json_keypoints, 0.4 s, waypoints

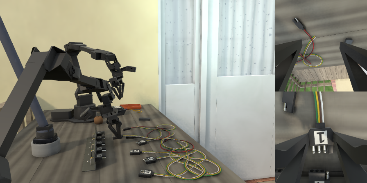R 266 50 38, 25 3 -97, 18 -98 1, 32. L 278 299 156, 24 -3 -97, 15 99 0, 53. Camera 310 -795 332, 5 99 -14, 100 -5 -2
{"right": {"points": [236.0, 45.8, 154.1, 260.7, 75.5, 37.5, 270.3, 24.2, 38.1]}, "left": {"points": [249.7, 302.9, 272.2, 284.0, 335.1, 155.9, 272.7, 262.7, 155.6]}}

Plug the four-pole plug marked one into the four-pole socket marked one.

{"right": {"points": [236.5, 14.8, 234.6, 263.0, 41.8, 118.8, 270.2, 0.1, 118.5]}, "left": {"points": [249.9, 302.9, 272.4, 284.1, 334.7, 156.1, 272.9, 262.8, 155.9]}}
